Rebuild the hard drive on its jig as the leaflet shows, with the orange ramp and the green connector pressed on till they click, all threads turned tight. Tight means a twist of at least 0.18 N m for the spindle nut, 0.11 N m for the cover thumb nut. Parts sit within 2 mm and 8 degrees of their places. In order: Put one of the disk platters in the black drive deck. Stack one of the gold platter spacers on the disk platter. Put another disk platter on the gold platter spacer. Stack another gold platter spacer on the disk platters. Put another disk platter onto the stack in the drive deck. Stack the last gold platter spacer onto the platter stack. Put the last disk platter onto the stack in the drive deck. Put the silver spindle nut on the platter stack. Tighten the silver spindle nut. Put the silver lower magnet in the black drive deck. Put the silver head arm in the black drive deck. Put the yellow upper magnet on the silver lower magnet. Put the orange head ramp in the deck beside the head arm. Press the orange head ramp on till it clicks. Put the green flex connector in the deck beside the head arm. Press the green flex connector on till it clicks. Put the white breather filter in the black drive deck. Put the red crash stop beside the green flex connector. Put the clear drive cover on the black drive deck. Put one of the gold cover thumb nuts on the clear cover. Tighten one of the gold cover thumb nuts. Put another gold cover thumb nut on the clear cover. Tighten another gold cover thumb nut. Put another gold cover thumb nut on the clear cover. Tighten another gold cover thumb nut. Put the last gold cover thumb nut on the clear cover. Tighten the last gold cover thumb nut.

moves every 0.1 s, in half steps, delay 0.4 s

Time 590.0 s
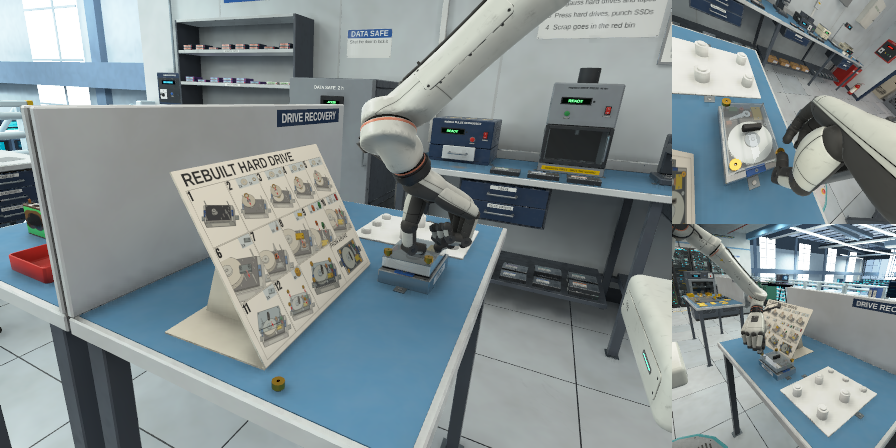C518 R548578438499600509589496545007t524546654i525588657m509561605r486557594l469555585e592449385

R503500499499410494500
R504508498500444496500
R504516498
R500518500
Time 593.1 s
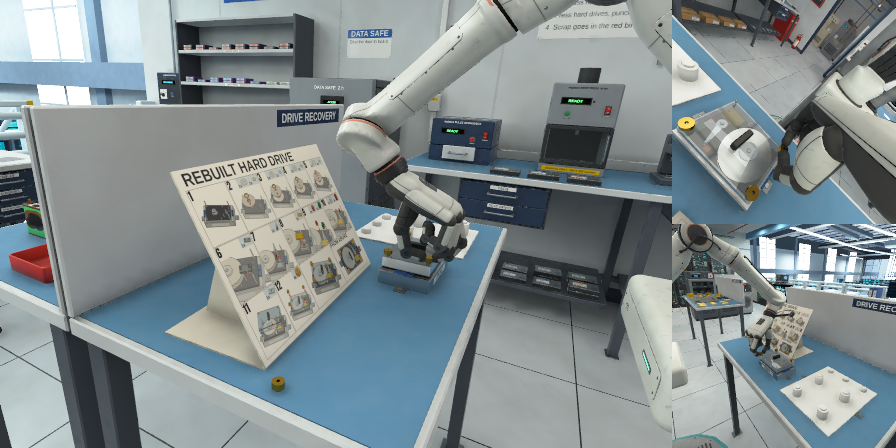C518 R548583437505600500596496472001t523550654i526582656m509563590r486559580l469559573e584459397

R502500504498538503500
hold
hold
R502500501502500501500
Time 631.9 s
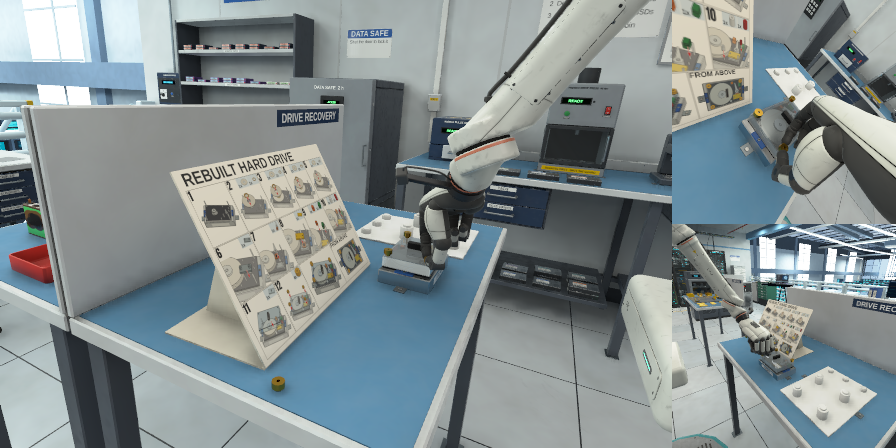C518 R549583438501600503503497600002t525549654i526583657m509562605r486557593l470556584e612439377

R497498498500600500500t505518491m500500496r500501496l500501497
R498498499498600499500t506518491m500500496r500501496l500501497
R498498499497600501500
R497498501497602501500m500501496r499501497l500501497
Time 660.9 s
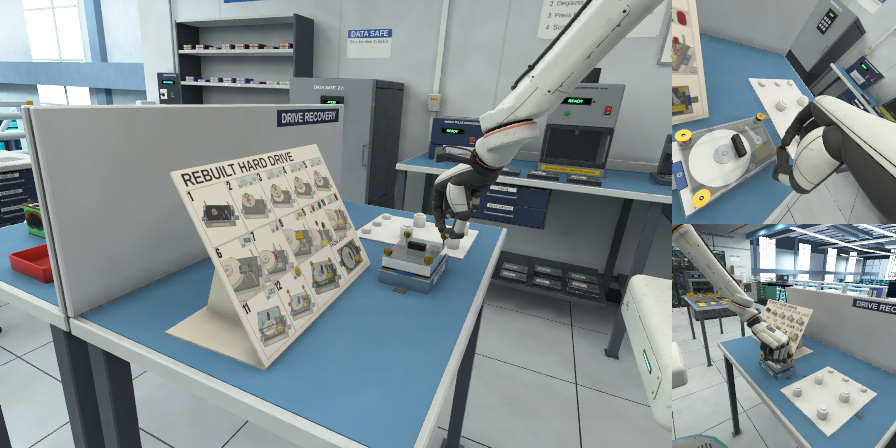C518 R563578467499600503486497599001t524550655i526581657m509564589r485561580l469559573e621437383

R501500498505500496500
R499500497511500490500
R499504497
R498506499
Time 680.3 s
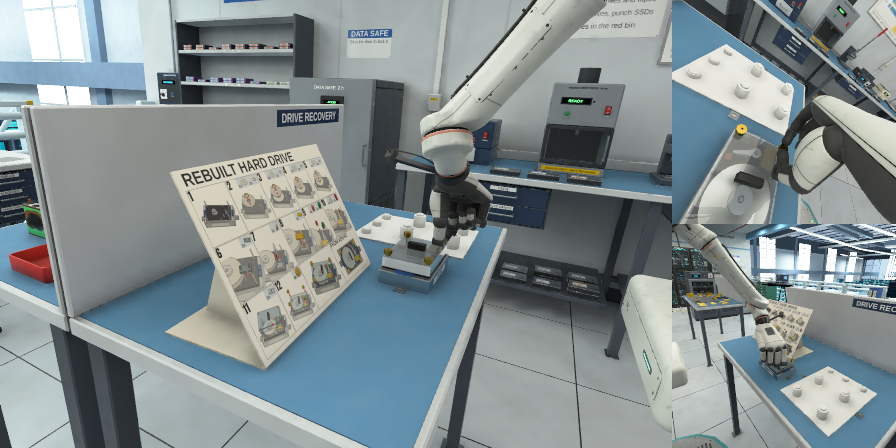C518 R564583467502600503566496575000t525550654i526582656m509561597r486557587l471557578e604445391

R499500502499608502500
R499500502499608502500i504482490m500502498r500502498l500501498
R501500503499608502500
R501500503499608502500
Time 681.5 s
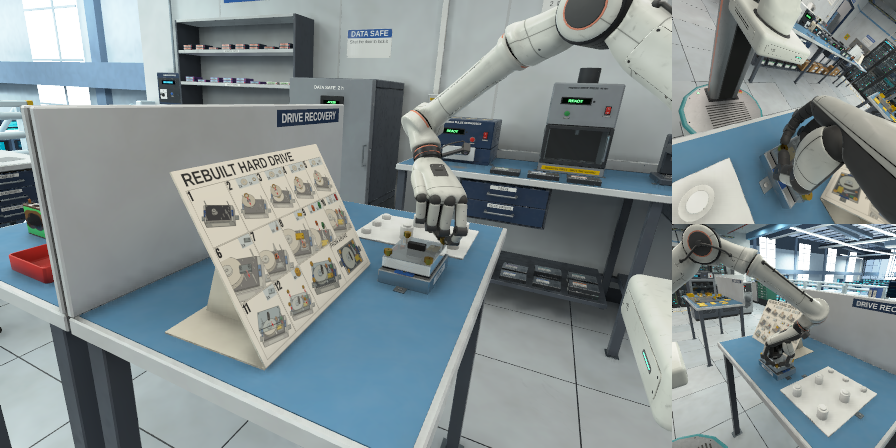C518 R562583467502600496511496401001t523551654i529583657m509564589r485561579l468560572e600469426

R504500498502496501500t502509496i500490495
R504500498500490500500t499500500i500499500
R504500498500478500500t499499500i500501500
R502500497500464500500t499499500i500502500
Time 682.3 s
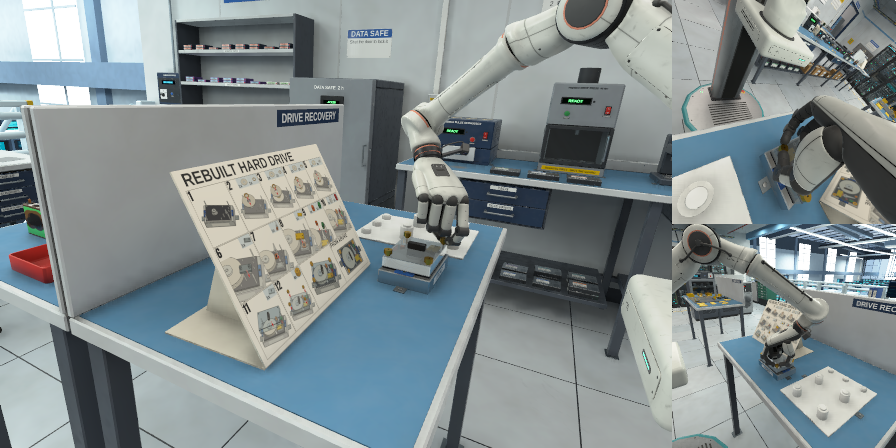C518 R562583467501600496522496403003t523549654i529584657m509564589r485561579l468560572e599469425

R502498497501400498500i499501500m500499505r500499502l500499502
R502496497502400497500t501500500i498501500m500499508r500499506l501497507
R502496497504398498500i497500500m500499508r500498505l501498505
R503496499503398499500t501500500m499500509r500497509l501498507
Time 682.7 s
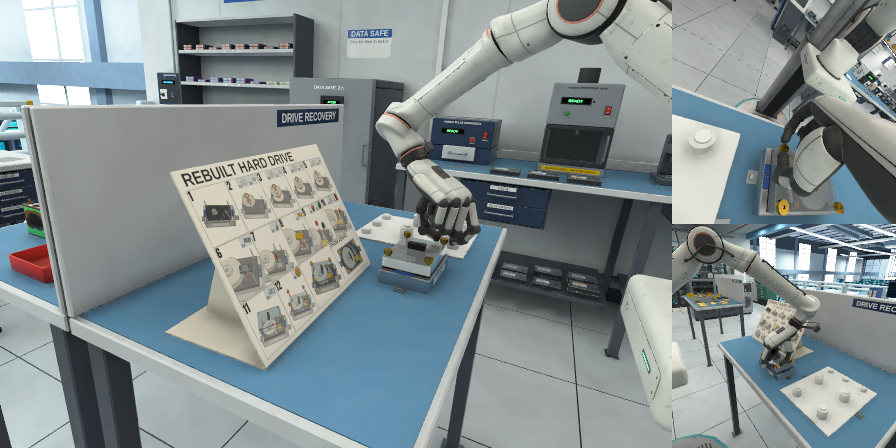C518 R563583467502600497577497436008t523546654i529587657m509564589r485561579l468560572e592468419

R503496499501400498500m499499508r500499505l500500504
R503496499503400499500i499500500r500501505l500501504
R503496499503398499500m500500503r500500503l501500502
R503496499503398499500l501500502
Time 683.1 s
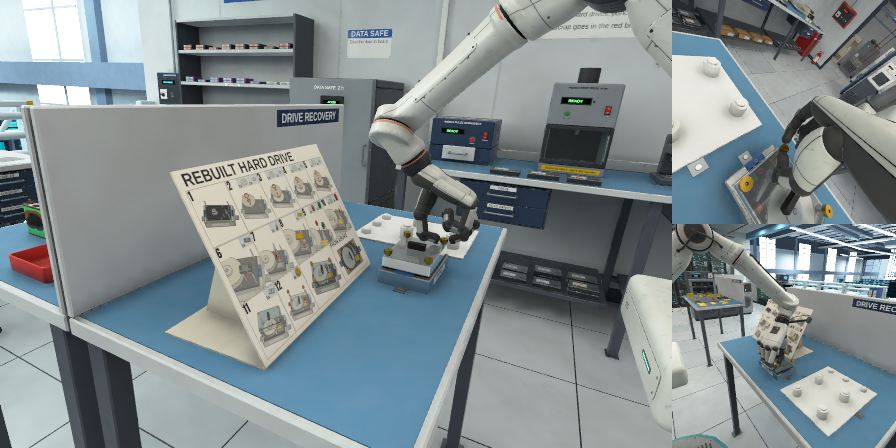C518 R563583467503600500599497517007t524546654i526587657m509562599r486559586l469557578e592456403

R502498501502398501500r500499502l501499501
R503498499502404501500r500499502l501499501
R503496495502440501500
Rl501499501
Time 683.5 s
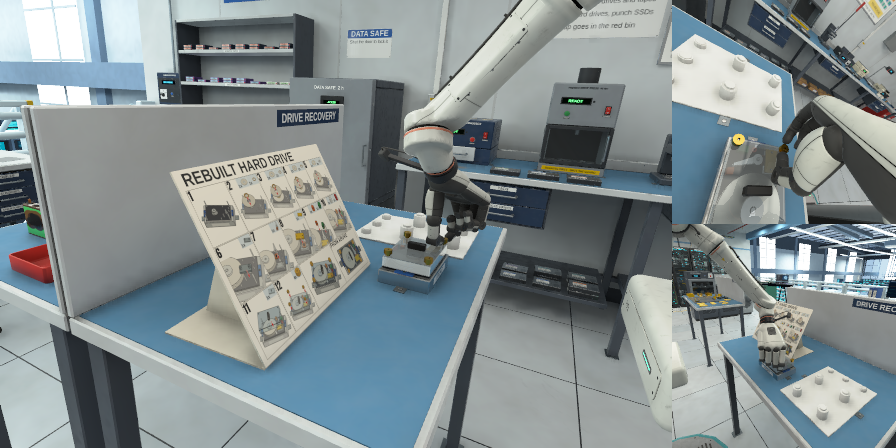C518 R564583467503600502560497580007t524546654i525588657m509562605r486558592l469557583e603445392

R498498499501498503500
hold
R503500499
hold
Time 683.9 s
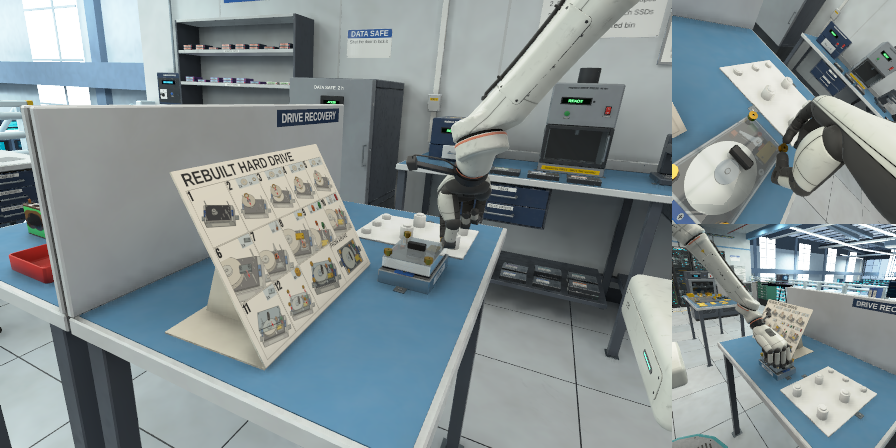C518 R564583467502600503518497598008t524546654i525588657m509562605r486557594l470556584e612440388

hold
hold
Rt501505501i501494500
hold
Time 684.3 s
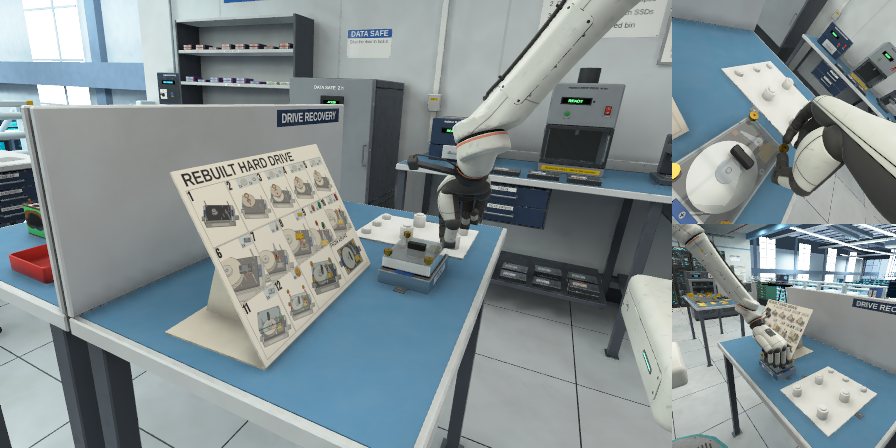C518 R564583467501600503518497598008t524546654i525588657m509562605r486557594l470555584e612440388

Rt500504500i500494499
Rt500499499i500498499
Rt500506496i501492495m500500498r500500498l500500498
Rt502513493i503485492m500500495r500500496l501500496
Rt502519491i504481489r500500496
Rm500500495r500500496l501501496
R500496500502524501500i503481490m500500496r500500496l501501496
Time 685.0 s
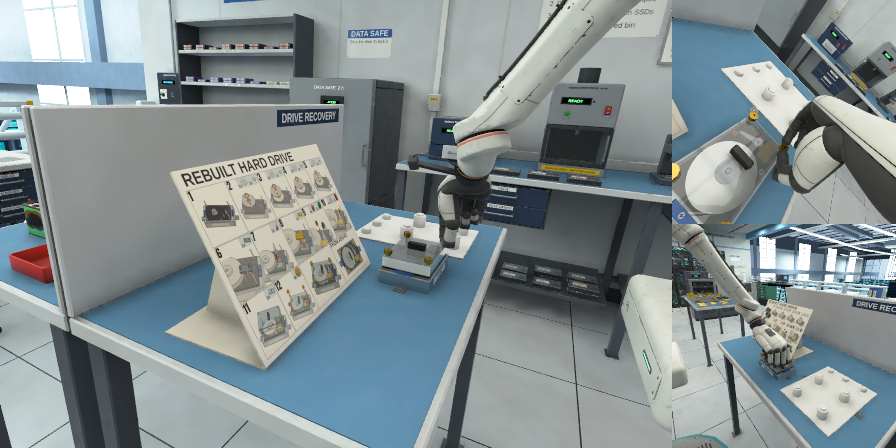C518 R564583467501600503518497598003t524549655i525584658m509562605r486557594l470555584e612440388

R500496500502568501500m500500496r500500496
R500496500501598498500m500500496r500501496l500501497
R498496499498606499500t504518491m500500496r500501496l500501497
R498496499498608499500m500500496r500501496l500501497
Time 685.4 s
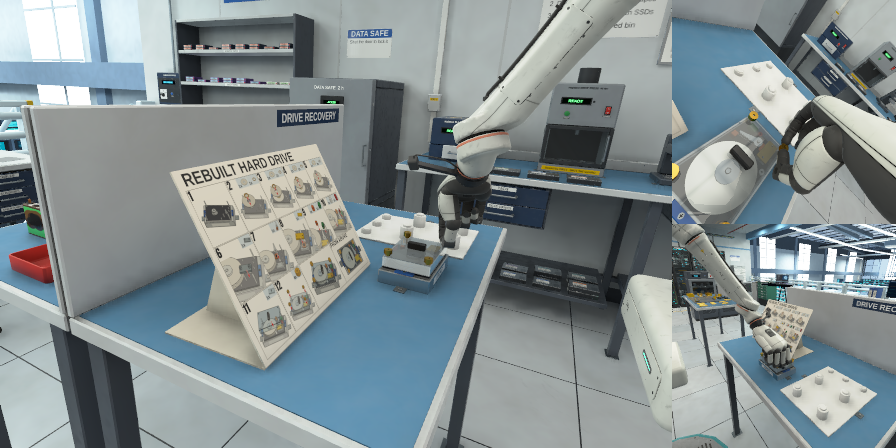C518 R564583467501600503520497598000t524551654i527582656m509562599r486557589l470556580e611441388

R498498499498608499500m500501496r500501496l500501497
R497498501499608502500
R497498501499610502500m500502498r499502498l500501498
R499496502497608501500
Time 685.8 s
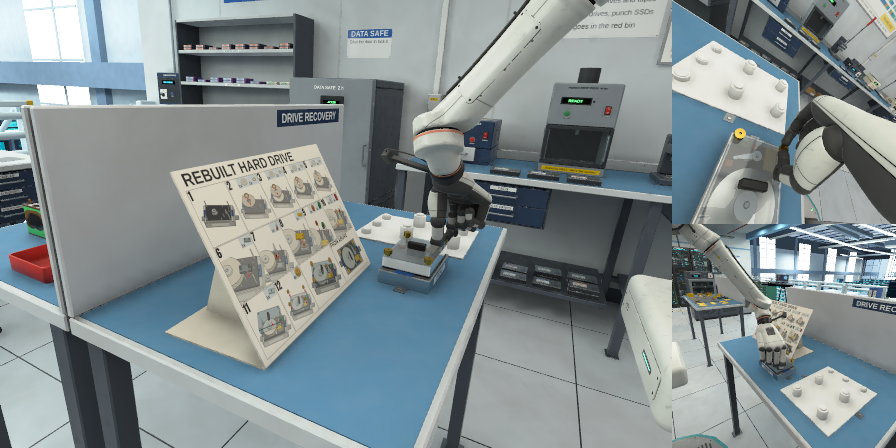C518 R564583467503600503573496568000t523550654i526581657m509562594r486557584l470557576e600447394

R499498502497608501500
R498498503499608502500m500500499r500502499l500501500
R500498504501608503500
R501496503501606503500
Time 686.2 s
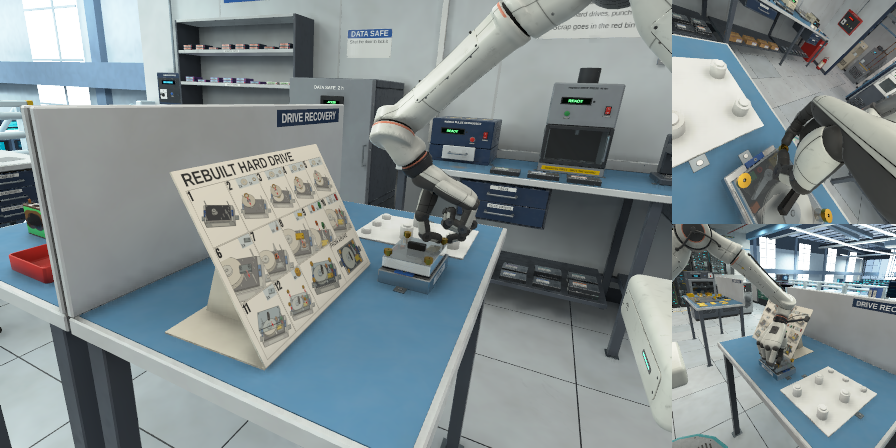C518 R563583466504600500599496483001t524551654i526582657m509564590r486559580l469559572e590463411

R501496503498608503500
R502496504498584503500
R503496502500540504500
R502496501
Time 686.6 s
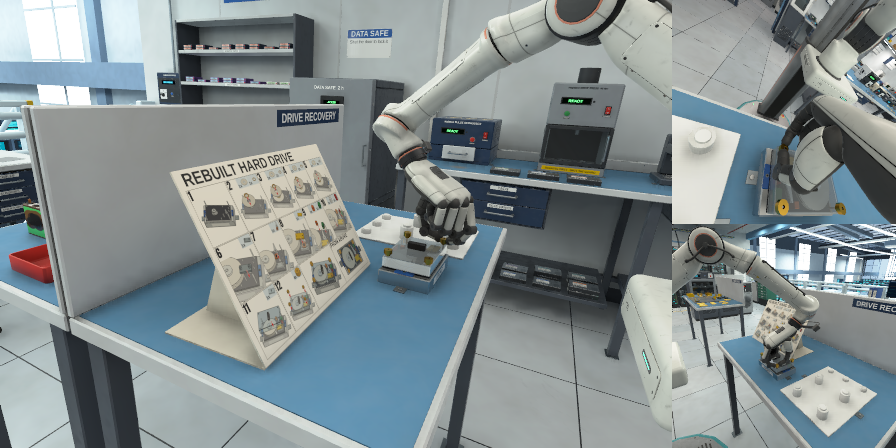C518 R562583467504600498564496423001t524551654i526582657m509564589r486560580l469560572e592469420

hold
hold
R502496501500500500500
hold
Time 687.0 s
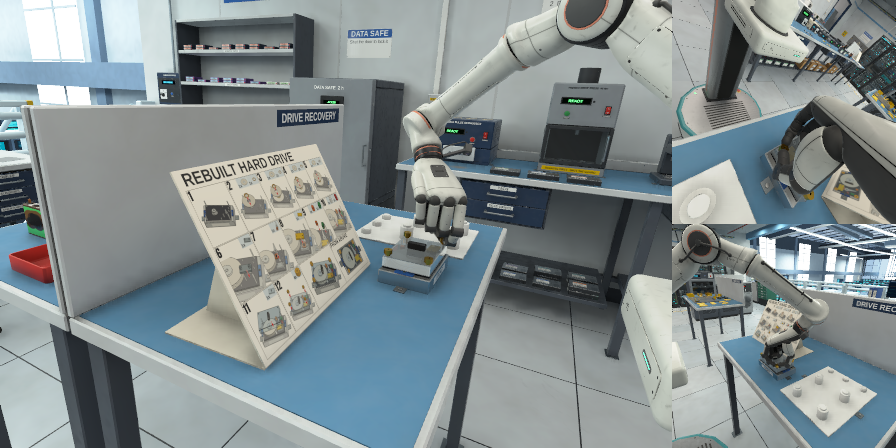C518 R562583467502600496511496401001t524551654i526582657m509564589r486561579l469560572e600469426

hold
R502496501502496501500t502509496i502490495
R502496501502490501500t500499500i500499500
R502496501500478500500i500501500
R503498499500464500500t500498500i500501500
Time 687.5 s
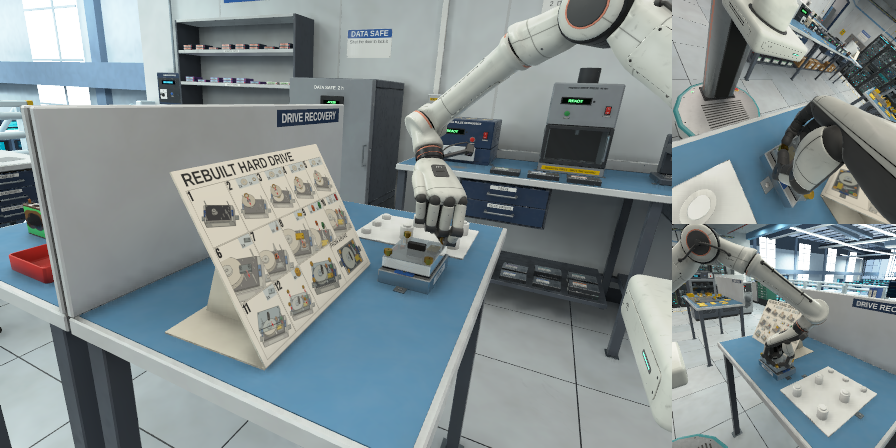C518 R562583467501600496511496401001t524551654i526582657m509564589r486561579l469560572e600469426

R501500498501438498500t500498500i500501499
R502498497501412498500t500497500i500501499
R502498497501398498500t500497500i500502499
R504498498501398498500t500499500
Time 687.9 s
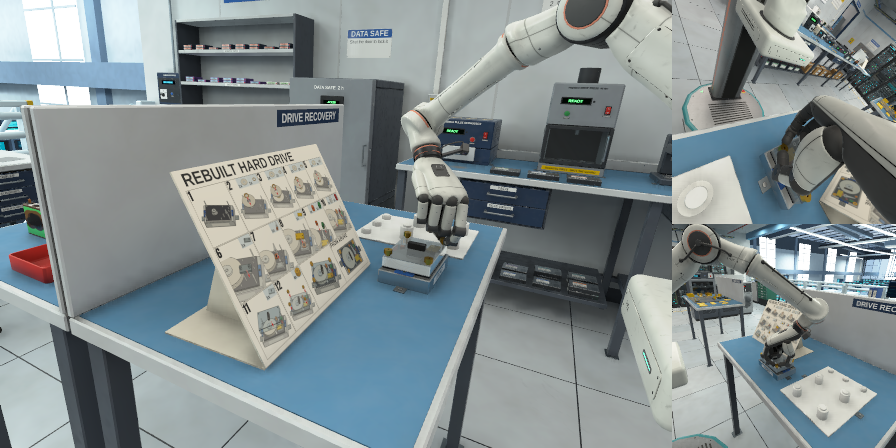C518 R562583467501600496526496404004t524549654i525585658m509564589r486561579l469560572e598469425

R504498498502398497500
R504496498502398497500m500498507r500500504l501497504
R502496497502398497500m500499508r500498506l500498504
R504496498501398498500m500499508r500497510l501497508
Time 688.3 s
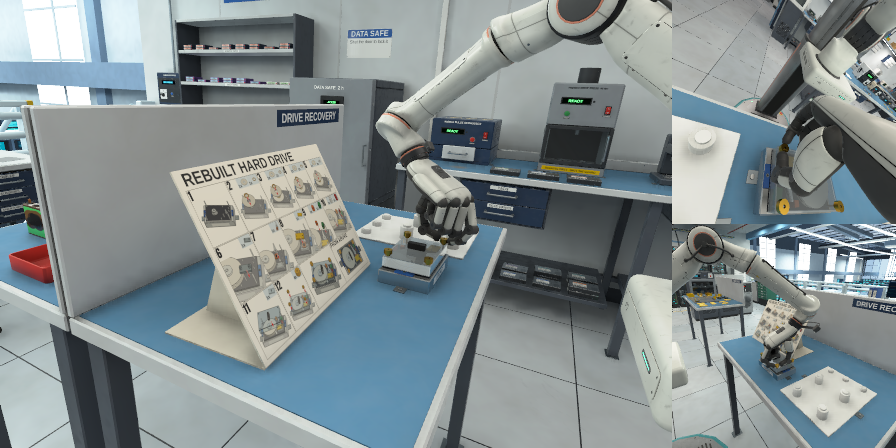C518 R562583467502600497577497436008t524546654i525586657m509564589r486561579l469560572e592468420

R503496499501400498500m500500509l501499504
R504496500503398499500m500500508r499501505
R503498499503398499500t500499501m500500503r500500503l500500502
R503498499503400499500m500500503r500500503
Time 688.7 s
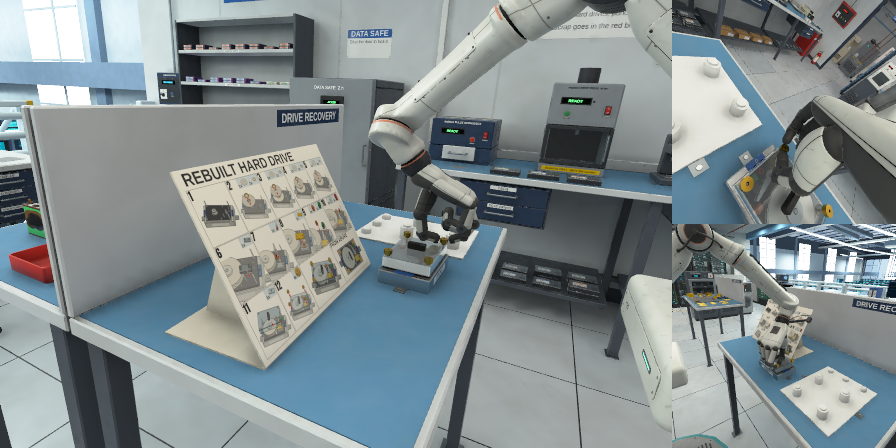C518 R563583467503600500600497507007t524546654i525587657m509562596r486559584l469557576e591459407

R503496502503398499500l500500502
R504496498502406501500r500499502l501500502
R503498495502442501500l501500502
R503498495502478501500l501500502
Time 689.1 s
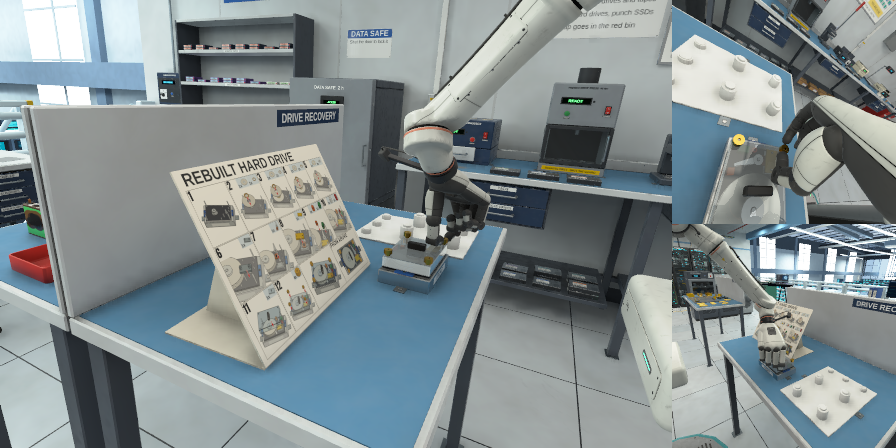C518 R563583467503600502567497574007t524546655i525587657m509562603r486558591l469556581e600448395

Rl500499502
hold
Ri499500500
hold
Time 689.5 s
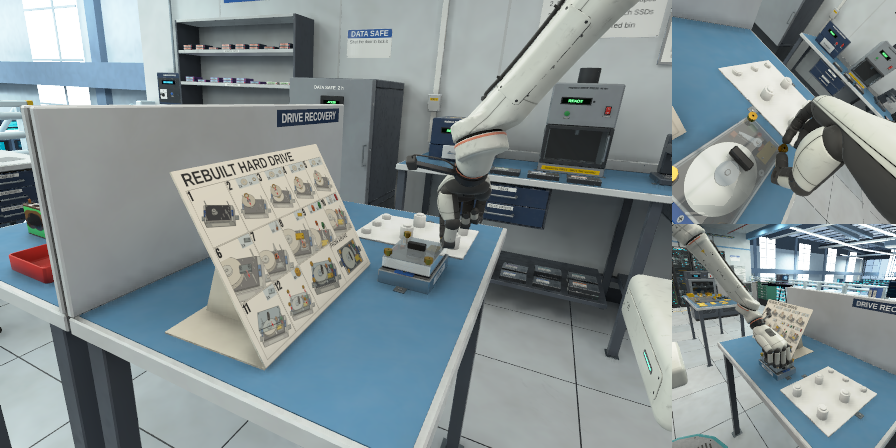C518 R564583467501600503518497598008t524545655i525587657m509562605r486557594l470556583e612441388

hold
Rt500506500i501495500
hold
Ri501495500
R500500500t500502498i500497498r500500499
Rt502509494i502490494m500500496r500501496l501501497
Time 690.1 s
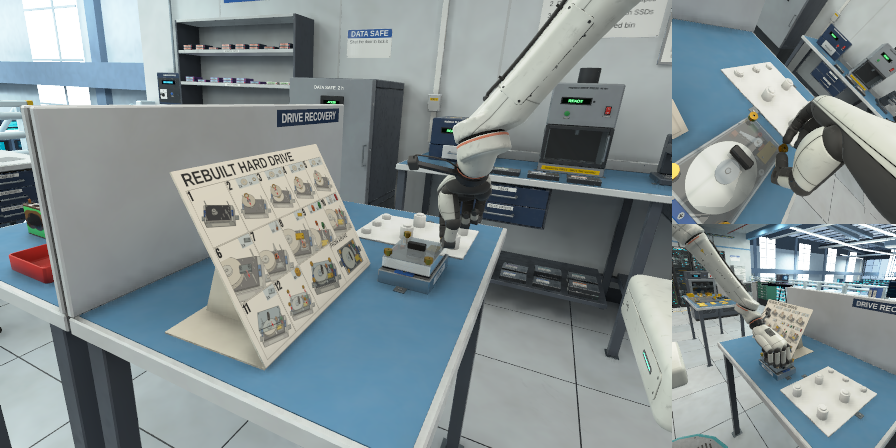C518 R564583467501600503518496598008t524545655i525587657m509562605r486557594l469555585e612440387

Rt502517491i503483490m500499495r500500496l501501496
R500498500500524500500t503518491i504482490r500500496
R500498500499568502500t502517493i503484492m500500495r500500496l501501496
R498498499499598502500m500500495r500500496
R496500500500608500500t503519491i501483491r500501496l501501497
